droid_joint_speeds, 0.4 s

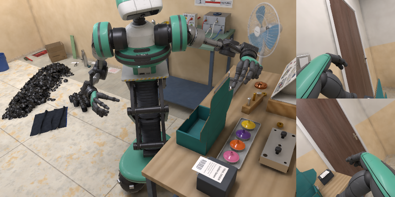R joints -28 14 14 138 82 -38 13, 386 -151 1034, 34 91 -24, 93 -29 25, 96, tips 15 -12 123, 21 106 124, 4 106 125, -13 107 122, -28 104 102. L joints -11 65 31 113 96 -29 3, 527 369 1186, 62 -50 -61, -73 -8 -68, 73, tips 15 -4 125, 24 -91 126, 6 -91 125, -10 -40 66, -21 -39 60. Torso joints 301. Base. Camera 1273 55 1651, -83 -3 -56, 2 100 -9

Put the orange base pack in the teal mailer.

[0.00, 0.00, 0.00, 0.00, 0.01, 0.00, 0.00, 0.00, 0.000, 0.000, 0.000, 0.000, 0.000, 0.000, 0.000, 0.000, 0.000, 0.000, 0.000, 0.000, 0.000, 0.000, 0.000, 0.59, 0.06, -0.56, -0.52, 0.64, -0.61, -1.17, 0.21, 0.000, 0.000, 0.000, 0.000, 0.000, 0.000, 0.000, -0.003, 0.000, 0.000, 0.000, 0.000, 0.000, 0.000, 0.000, 0.000, 0.000, 0.000, 0.000]
